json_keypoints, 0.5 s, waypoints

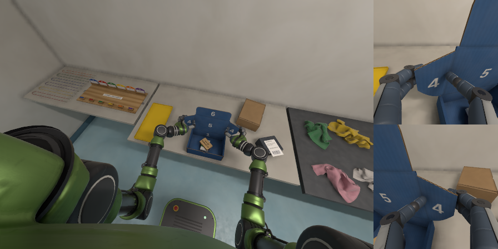R 630 -143 983, 91 23 -35, 25 -97 1, 40, tips 0 -27 145, 12 29 147, -12 32 147. L 629 140 981, 91 -23 -35, -24 -97 0, 41, tips 0 27 144, 12 -29 146, -12 -32 147. Base. Head 15 55. Camera 104 18 1698, 55 15 -82, 26 -97 0
{"right": {"points": [521.0, -171.0, 1024.4, 622.5, -114.0, 982.4, 637.5, -172.4, 982.8], "thumb": [0.0, -26.7, 144.8], "index": [11.5, 29.0, 147.0], "middle": [-11.5, 32.3, 146.8]}, "left": {"points": [519.7, 167.8, 1023.4, 621.2, 110.7, 981.5, 636.1, 169.9, 981.4], "thumb": [0.0, 27.2, 144.5], "index": [11.5, -29.4, 146.5], "middle": [-11.5, -32.4, 147.1]}, "base": [0.0, 0.0, 0.000], "head": [0.261, 0.959]}

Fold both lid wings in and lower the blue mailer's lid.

{"right": {"points": [505.4, -105.7, 1023.9, 620.2, -93.3, 982.1, 614.3, -144.5, 982.6], "thumb": [0.0, -31.7, 145.8], "index": [11.5, 28.6, 146.2], "middle": [-11.5, 26.9, 145.9]}, "left": {"points": [504.1, 103.4, 1023.9, 619.3, 86.5, 982.1, 612.6, 146.0, 982.3], "thumb": [0.0, 25.6, 144.4], "index": [11.5, -27.5, 145.6], "middle": [-11.5, -29.1, 145.9]}, "base": [0.0, -0.1, 0.000], "head": [0.264, 0.960]}
